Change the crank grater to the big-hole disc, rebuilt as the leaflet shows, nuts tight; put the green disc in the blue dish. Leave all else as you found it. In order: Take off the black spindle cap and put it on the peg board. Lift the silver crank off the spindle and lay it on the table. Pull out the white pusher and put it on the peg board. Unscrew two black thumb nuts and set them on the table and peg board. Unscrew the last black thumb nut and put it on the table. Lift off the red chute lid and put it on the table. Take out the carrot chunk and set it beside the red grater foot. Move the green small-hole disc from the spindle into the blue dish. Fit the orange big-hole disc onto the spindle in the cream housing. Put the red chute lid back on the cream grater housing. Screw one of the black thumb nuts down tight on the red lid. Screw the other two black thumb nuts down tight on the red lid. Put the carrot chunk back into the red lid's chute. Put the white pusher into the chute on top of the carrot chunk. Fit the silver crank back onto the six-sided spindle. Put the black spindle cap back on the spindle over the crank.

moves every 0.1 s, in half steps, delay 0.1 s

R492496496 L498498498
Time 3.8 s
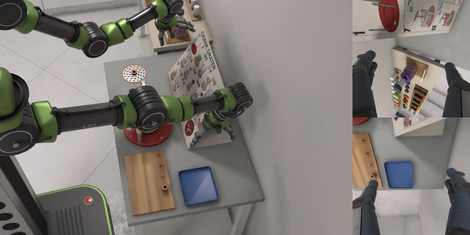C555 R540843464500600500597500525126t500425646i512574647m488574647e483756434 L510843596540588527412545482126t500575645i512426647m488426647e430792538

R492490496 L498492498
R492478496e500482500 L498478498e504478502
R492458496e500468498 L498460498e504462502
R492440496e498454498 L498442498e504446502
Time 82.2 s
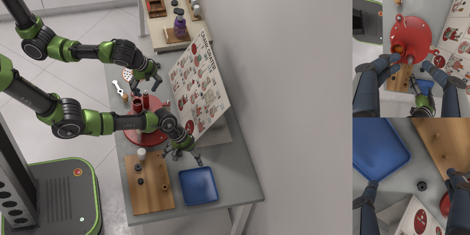C555 R513878464500600500405500532126t500426646i512574647m488574647e419789449 L479834514500600500596500527041t500530646i512472647m488472646e382795539

L496532502
L498536502t500496500i500504500m500504500
L498534500t500488500i500512500m500511500
L498530500t500488500i500512500m500512500
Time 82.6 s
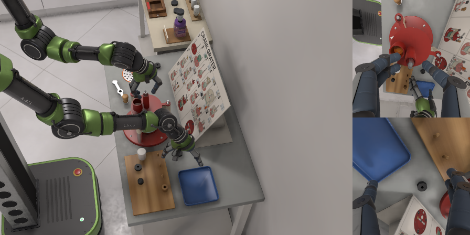C555 R513878464500600500405500532126t500425646i512574647m488574647e419789449 L479838514500600500596500527040t500529646i512472647m488472646e382795539

L498520500t500492500i500507500m500508500
Lt500496499i500504499m500503499
Lt500491497i500507498m500506498
Lt500486494i500511496m500510496
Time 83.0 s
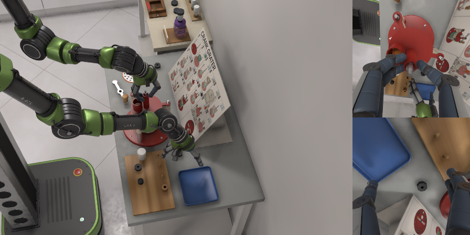C555 R513878464500600500405500532126t500425646i512574647m488574647e419789449 L479842514499600500596501527019t500518646i512482647m488482646e381795539

Lm500510497
Lm500510497
Rt500509500i500492500m500492500 L498488500t500489496i500510497
Rt500512500i500488500m500488500 L498470500
Rt500511500i500489500 L498442500
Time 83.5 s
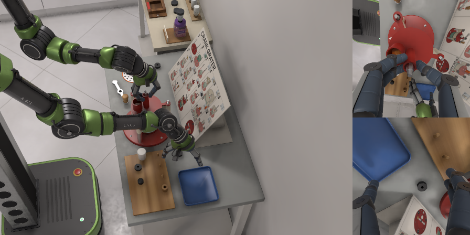C555 R513878464500600500405500532123t500429646i512570647m488569647e419789449 L479842514499600500596501527014t500515644i512484646m488484646e381796539

Rt500510499i500490499m500490499 L498416500
Rt500511500i500489500m500490500 L498394500
Rt500511500i500489500m500489500 L498384500
Rt500511500i500488500m500488500 L498380502
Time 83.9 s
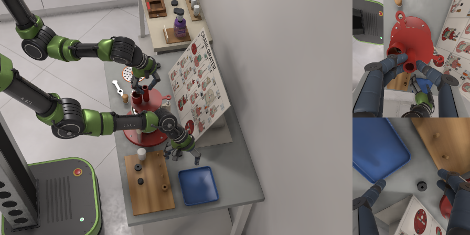C555 R513878464500600500405500532096t500443646i512555647m488556647e419789449 L479829514500600500596500527014t500515644i512485646m488484646e383795539

Rt500511499i500489498m500489499 L498382504
Rt500511495i500488494m500489494 L497396514
Rt500512489i500488487m500488488 L501420526500498500500
Rt500513485i500488486m500487485 L500452536500490500500
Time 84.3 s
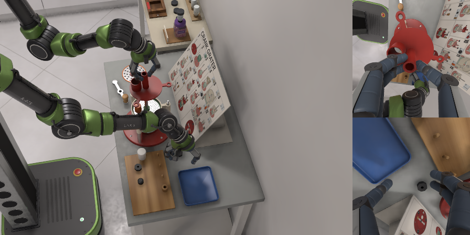C555 R513878464500600500405500532067t500457643i512541643m488541644e419789449 L479810515500600500596500527014t500515644i512485646m488484646e388793537

Rt500511488i500489490m500489489 L500478536500476500500
Rt500506496i500500499m500498499 L500498540500462500500
Rt500501500i500499499m500500499 L501514548500454500500
Rt500501499i500498499m500498499 L503524558502452500500
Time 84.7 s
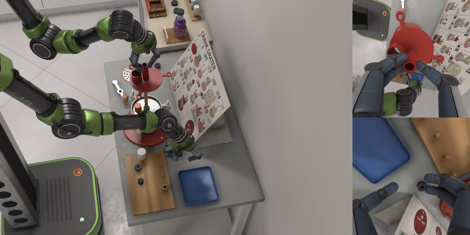C555 R513878464500600500405500532045t500469631i512531633m488531633e419789449 L479807521500600499592500540014t500515644i512485646m488484646e391793537

Ri500497497m500498497 L502530566502452502500
Rt500502498m500498499 L502532570500452500500
Rm500499499 L502534572500452500500
Rt500504498i500498499m500497499 L502534572500450500500
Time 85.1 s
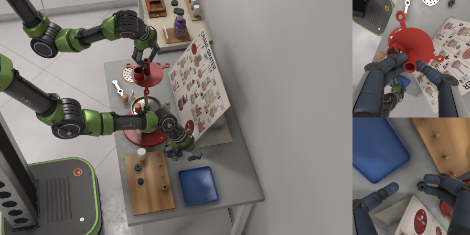C555 R513878464500600500405500532042t500470630i512529630m488529631e419789449 L480812532500600499577500564014t500515644i512485646m488484646e391793539

Rt500502500i500498500m500498500 L502534570502450500500
Rt500503499m500498500 L502536564500452500500
Rt500500501 L503538560500452500500
L501540556500452500500
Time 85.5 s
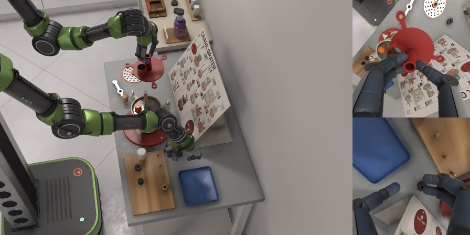C555 R513878464500600500405500532037t500473629i512527630m488527630e419789449 L481819544500600499554501584014t500515644i512485646m488484646e391793542

L501542552502452500500
L501544548502452500500
L500548542502454500500
L500558542500464500500
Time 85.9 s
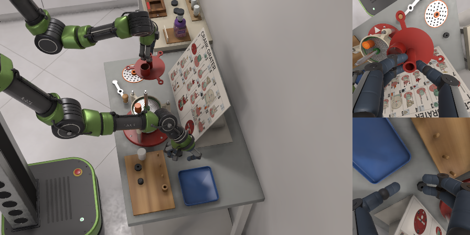C555 R513878464500600500405500532038t500472630i512527630m488527630e419789449 L482826552500600499532501595014t500515644i512485646m488484646e393792544

L502574542500478500500
L502596540
L500614536
L499628524
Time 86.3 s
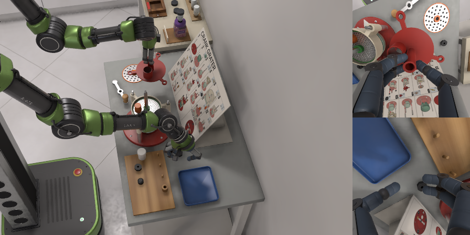C555 R513878464500600500405500532038t500472630i512527630m488527630e419789449 L482839559499600499519501598014t500515644i512485646m488484646e393792545

L497634514
L496632504
R498498500 L496620500
L498598498
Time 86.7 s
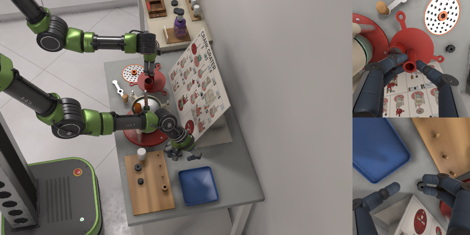C555 R513878464500600500405500532038t500472630i512527630m488527630e419789449 L482861561499600499519501598014t500515644i512485646m488484646e394792546

L498570498
L496542500
hold
L498506500t500495498i500505498m500505498
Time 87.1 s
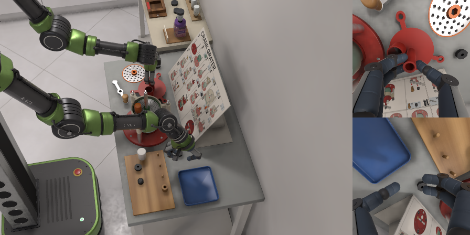C555 R513878464500600500405500532038t500472630i512527630m488527630e419789449 L482873561499600499519501598014t500515644i512485646m488484646e396791546

L498498500t500499500i500501500m500501500
L498488500t500502500i500498500m500498500
L498470500t500502500i500497500m500497500
L496444498t500503500i500496500m500496500
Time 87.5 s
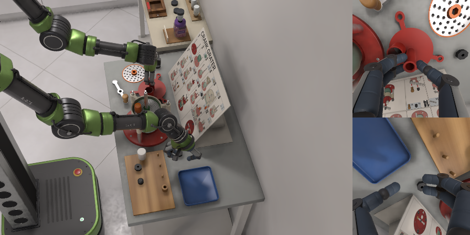C555 R513878464500600500405500532038t500472630i512527630m488527630e419789449 L482873561499600499519501598018t500518645i512483647m488482646e396791546

L494414492t500508500i500491500m500492500
L485400477500502500500t500511500i500489500m500490500
L472402458500506500500t500510500
L458420434500508500500i500494500
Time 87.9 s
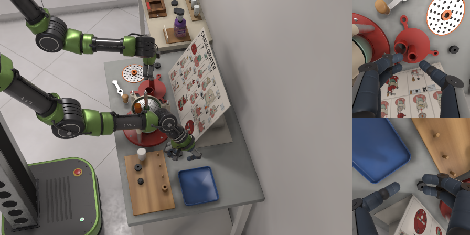C555 R513878464500600500405500532038t500472630i512527630m488527630e419789449 L481859559500600500520500598035t500526645i512475646m488474646e393792546

L447446407500510500500
L446464387500512500500
L453474375500514502500
L463478372500514502500
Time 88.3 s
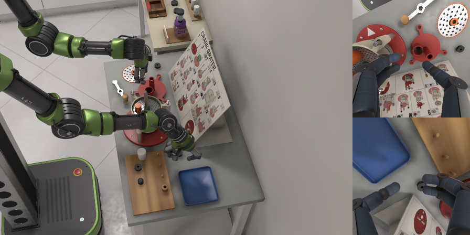C555 R513878464500600500405500532038t500472630i512527630m488527630e419789449 L474850544501600500525500597042t500530645i512471646m488471646e384795543

L473480368500514502500
L483482373500514502500
L492482385500512500500
L497492410498510500500
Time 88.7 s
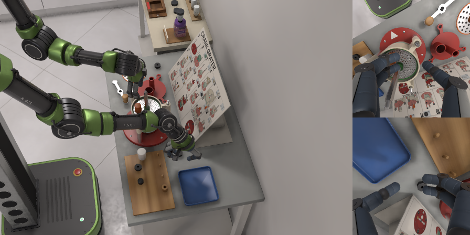C555 R513878464500600500405500532038t500472630i512527630m488527630e419789449 L470847523500600501533499594042t500530645i512471646m488471646e383795538

L497506440
L498516468
L499512486
hold
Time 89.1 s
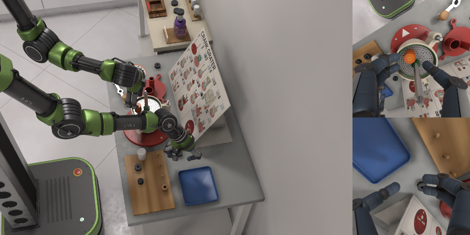C555 R513878464500600500405500532038t500472630i512527630m488527630e419789449 L470848513500600500536500593042t500530645i512471646m488471646e385794535

L498500500500500500500
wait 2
L500512500
L502526502t500497500i500504500m500503500
L502538502t500489500i500512500m500511500
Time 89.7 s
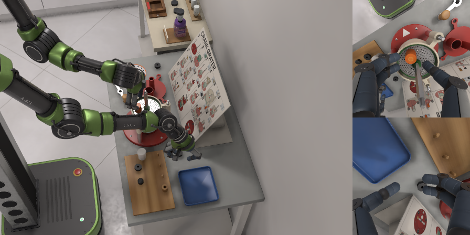C555 R513878464500600500405500532038t500472630i512527630m488527630e419789449 L470849512500600500536500593042t500530645i512471646m488471646e386794534

L500538502
L498528502i500507500m500507500
Li500503499
Li500503500m500502500
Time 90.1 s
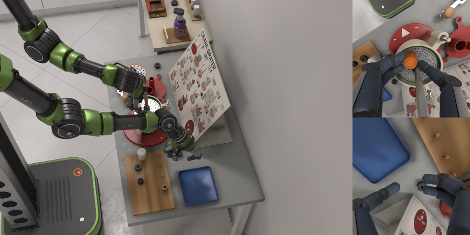C555 R513878464500600500405500532038t500472630i512527630m488527630e419789449 L470855513500600500536500593023t500520645i512481647m488480646e386794534

Li500502500m500501500
Lt500496499i500503499m500503499
Lt500497499i500502499m500502499
Lt500497499i500503499
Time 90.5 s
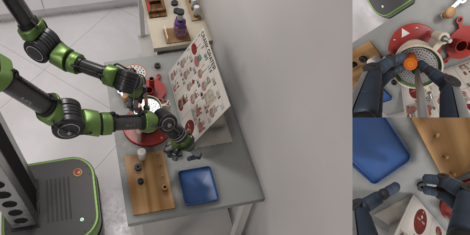C555 R513878464500600500405500532038t500472630i512527630m488527630e419789449 L470855513500600500536500593021t500520645i512482647m488481646e386794534

Lt500496499m500502500
Li500504499m500503500
Lt500495499
Li500505499m500504499
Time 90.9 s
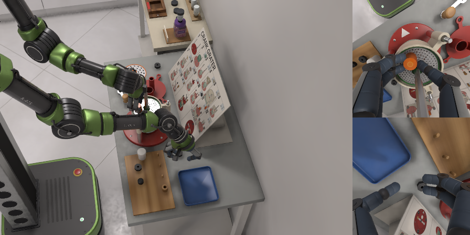C555 R513878464500600500405500532038t500472630i512527630m488527630e419789449 L470855513500600500536500593020t500519645i512482646m488482646e386794534

hold
hold
R498480500 L498484500
R498458502 L498468500
R498424504 L494460506500502500500
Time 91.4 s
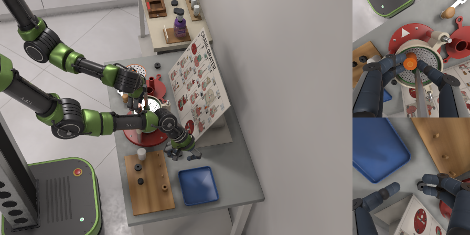C555 R514876464500600500405500532038t500472630i512527630m488527630e418789449 L470854513500600500536500593019t500518645i512482647m488482646e386794534

R496398508 L487462511500506500500
R493376514 L479474521500520500500
R489368523 L474484527500534500500
R482368539504506500500 L468494534500544500500
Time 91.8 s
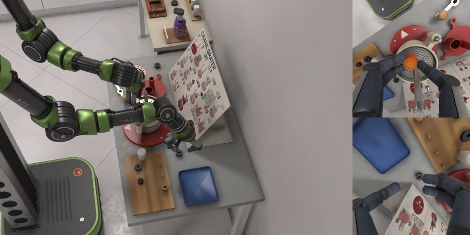C555 R513858466500600500405500532037t500472630i512527630m488527630e413792448 L468849515500600500545500590019t500518645i512482647m488482646e382795537

R475376555508514500500 L466496538500548500500
R468394576512524499500 L462498542500548500500
R461412594516530499500 L462498542500548500500
R450432607518532499500 L460500542500548498500
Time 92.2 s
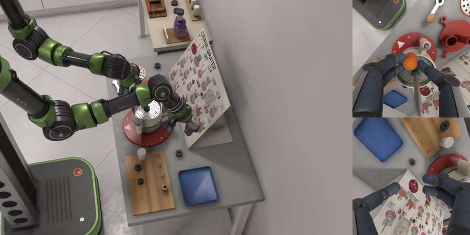C555 R509841475501600505408500539037t500472630i512527630m488527630e411792450 L463848521499600500564500576019t500518645i512482647m488482646e374797541

R442442611518534499500 L462502540500548498500
R430450610518534497500 L464504538500548498500
R422452604518534497500 L466506536500548500500
R415456597520532497500 L468510534500550500500
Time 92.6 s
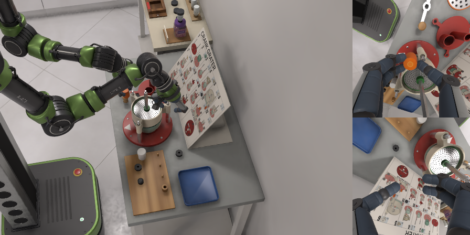C555 R500831493505599514417496556037t500472630i512527630m488527630e409792454 L457849527500600500583500556019t500518645i512482647m488482646e363798546

R409464589520532499500 L470514530500548500500
R414492577518532499500 L472522529500544498500
R424528564516530499500 L475530525500538498500
R441572549512522499500 L475552525500526498500
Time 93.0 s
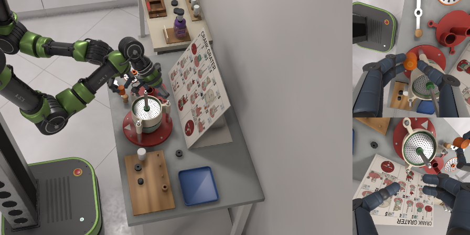C555 R486827508510597523429491570037t500472630i512527630m488527630e403794456 L452852533500600500595500532019t500518645i512482647m488482646e354798549

R458602534 L477576523
R473620521 L483606515
R483620511 L490622507
R490600503 L494624502t500494498i500506498m500505498
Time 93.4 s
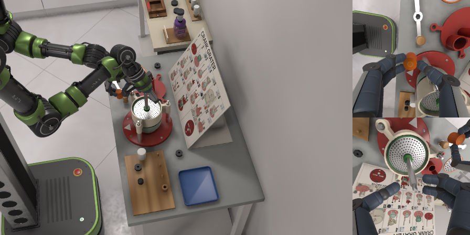C555 R479846514513596526434488575037t500472630i512527630m488527630e397795455 L449868536500600500597500524019t500518645i512482647m488482646e349798550

R494574500 L496612500t500493498
R496542500 L498586500i500507498m500506498
L498558498
L498530500
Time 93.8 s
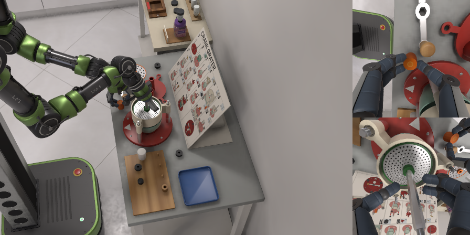C555 R479855515512596526434488575037t500472630i512527630m488527630e397796455 L449883536500600500597500524018t500518645i512483646m488483646e352798549

L498512498498500500500t500494498i500505499m500504499
Lt500498500i500502500m500501500
L498498500t500501500i500499500m500499500
L498484500t500502500i500498500m500498500
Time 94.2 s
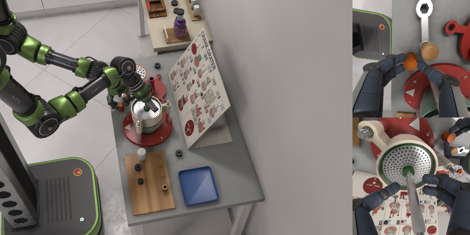C555 R479856514513596526434488574037t500472630i512527630m488527630e397796454 L449885536500600500597500524020t500519645i512482647m488482646e353798549

L498468502t500503500i500496500m500496500
L498446508t500504500i500495500m500495500
L493436518502498500500t500510500i500490500m500490500
L488442541502492500500
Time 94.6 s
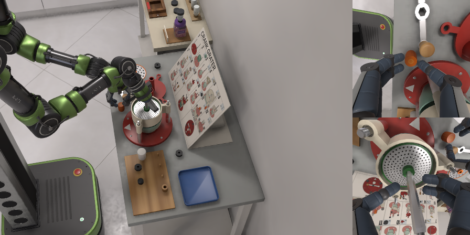C555 R479856515513596526434488574037t500472630i512527630m488527630e397796454 L449878537500600500597500524030t500524645i512477647m488477646e350798549

L484458565500482500500
L481474587500476500500
L481484599500474500500
L483498593502476500500
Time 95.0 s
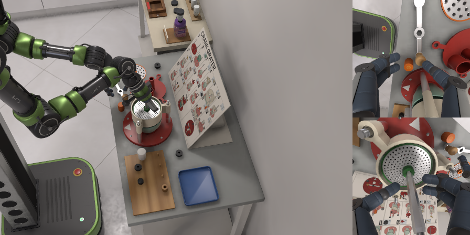C555 R479856515513596526434488574037t500472630i512527630m488527630e397796454 L447873550500600499594500535042t500530645i512471647m488471646e346797548

L484512577502480500500
L487526551502486500500
L492532528
L495526512
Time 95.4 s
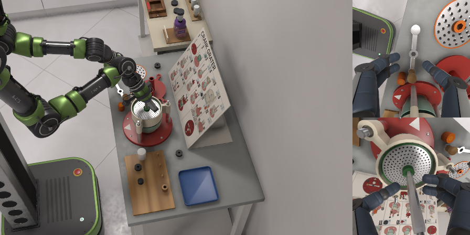C555 R479856515513596526434488574037t500472630i512527630m488527630e397796455 L445875560500600500590500543043t500530645i512471647m488471646e345797546

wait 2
L498498498500500500500
L498498498
hold
Lt500503501i500498501m500498501
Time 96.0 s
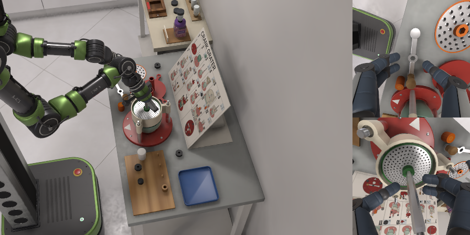C555 R479856515513596526434488574037t500472630i512527630m488527630e397796454 L444878561500600500590500543043t500530645i512471647m488471646e346797546

Lt500513503i500487503m500487503
Lt500528503i500472503m500471503
Lt500536501i500462500m500466501
Lt500533498m500468498
Lt500520496i500480496m500479496
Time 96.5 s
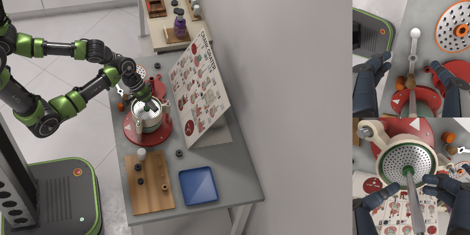C555 R479856515513596526434488574037t500472630i512527630m488527630e397796454 L444878561500600500590500543091t500555649i512446650m488447650e346797546

Lt500509497m500489497
hold
hold
R498510498
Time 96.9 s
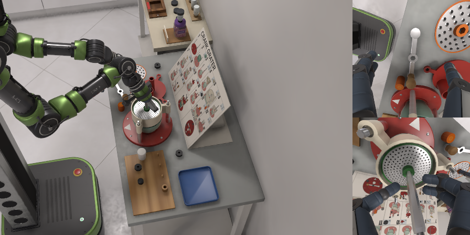C555 R479856515513596526434488574037t500472630i512527630m488527630e397796454 L444878561500600500590500543126t500574646i512427647m488427647e346797546

R500520496 Li500499500
R500532496
R500536498
R498536498
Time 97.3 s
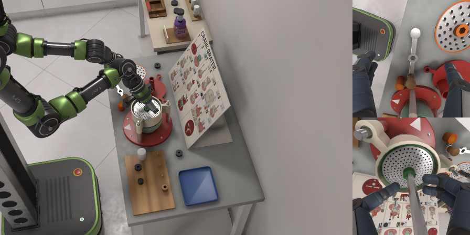C555 R479858514512596526434488574037t500472630i512527630m488527630e397795455 L444878561500600500590500543126t500575645i512426647m488426646e346797546

R498532498
R498522498
hold
hold
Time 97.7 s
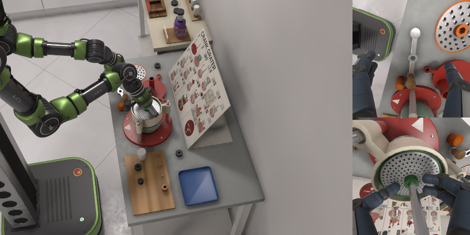C555 R479864514513596527434488574037t500473629i512527630m488527630e397795455 L444878561500600500590500543126t500575645i512426647m488426646e346797546

Rt500504500i500496500m500496500
Rm500495500
Rt500504500i500495500
Rt500504500i500496500m500495500
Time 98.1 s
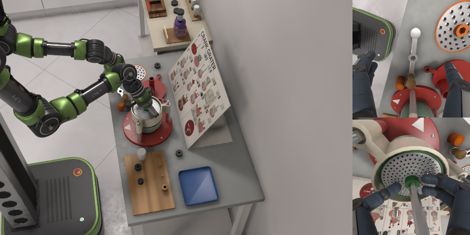C555 R479864514513596527434488574032t500475629i512524630m488524630e397795455 L444878561500600500590500543126t500575645i512426647m488426646e346797546

Rt500504501i500496501m500495500
Rt500504501i500496501m500495500
Rt500504501i500496501m500495500
Rt500504501i500495500m500495500
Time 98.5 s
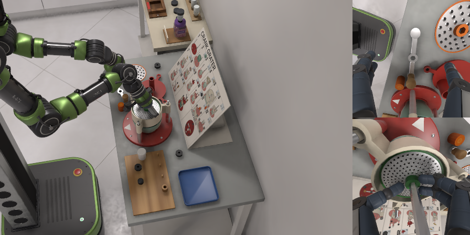C555 R479864514513596527434488574022t500480629i512520631m488519630e397795455 L444878561500600500590500543126t500575645i512426647m488426646e346797546

Rt500504500i500500499m500495500
Rt500501500i500499499m500499500
Rt500502499i500497499m500498499
Rt500504498i500495498m500497498
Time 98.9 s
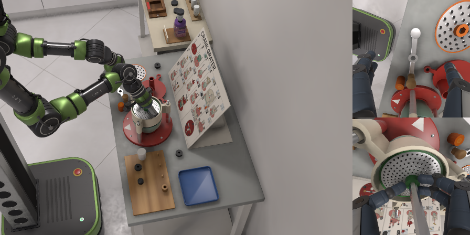C555 R479864514513596527434488574018t500483629i512519631m488516631e397795455 L444878561500600500590500543126t500575645i512426647m488426646e346797546

Rt500504498i500494498m500496498
Ri500495498
Rt500504498m500496498
R496502498
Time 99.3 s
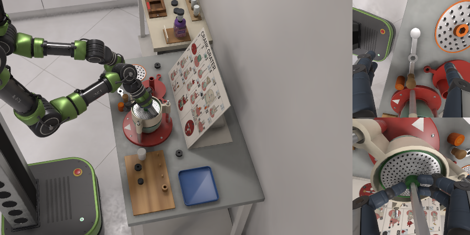C555 R479864514513596527434488574017t500483628i512519631m488516631e397795455 L444878561500600500590500543126t500575645i512426647m488426646e346797546

hold
hold
R496484498 L507496512496490498500t500491500i500508500m500509500
R496464498 L517494527492480496500t500488500i500512500m500512500
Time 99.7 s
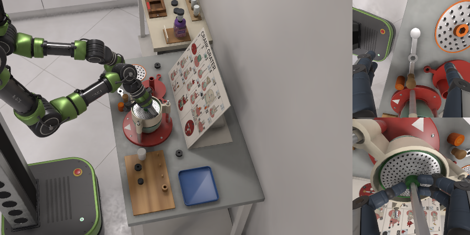C555 R479864514513595527434488574017t500483628i512519631m488516631e397795455 L444878561500600500590500543126t500575645i512426647m488426646e346797546

R498432500 L526490543488468495500t500488500i500511500m500512500
R498408500 L529488552484462495500t500489500i500511500m500511500
R498392500 L531486556484460493500t500489500i500511500m500511500
R498386500 L533486556482458493500t500489500i500511500m500512500
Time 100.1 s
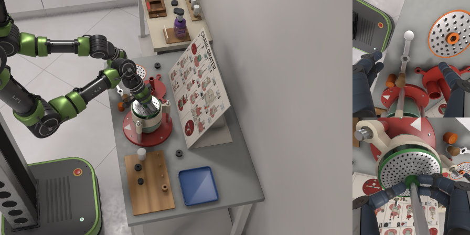C555 R479856514513596527434488574017t500483628i512519631m488516631e397796454 L448877567502600494583501556105t500561646i512439647m488440647e350798546

R498386500 L535486556484458493500t500489500i500511500m500511500
R500390496 L535488556484458493500t500489497i500511498m500512496
R507406486 L533488556484458493500t500489493i500511494m500512492
R516430473 L533486556484458493500t500488488i500512489m500513487
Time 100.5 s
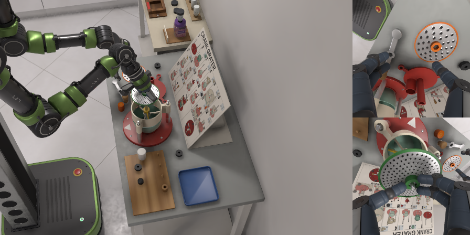C555 R479837514513596527434488574017t500483628i512519631m488516631e397795455 L454875576509599485567505574077t500548645i512452647m488454646e357798546

R533466450 L529488550484458493500t500488486i500513485m500512487
R548498427 L526492543484460493500t500489490i500511489m500510491
R561520407t500503499m500495497 L518504531490472495500t500499500i500499500m500499500
R568532396 L511514521t500497498i500501499m500501498
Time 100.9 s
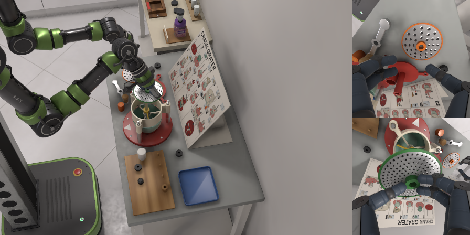C555 R483829508513596527434488574017t500483628i512519631m488516631e399795454 L460873584517596479548510587046t500533631i512469632m488470632e363798549

R570536390 L505514512i500502498m500503499
R570538390 L502508504500498500500t500498497i500503497m500502498
R570536390498502498500 Lt500498498i500502498m500503499
R570536390 Lt500498499i500501499m500501499
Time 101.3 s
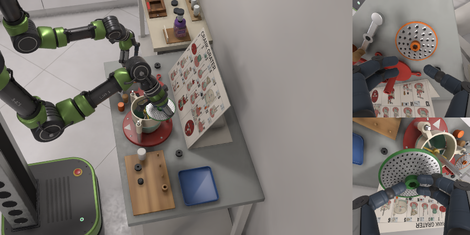C555 R495835491512596527434487574017t500483629i512518631m488516630e401795450 L461875587519596478542512590042t500530630i512471631m488472631e366798550

R572536390 Lt500496499i500503499m500502499
R572536390 Lt500499500i500501500m500501500
R572538390 Lt500498500i500503500m500502500
R572538390 Li500501500m500500501
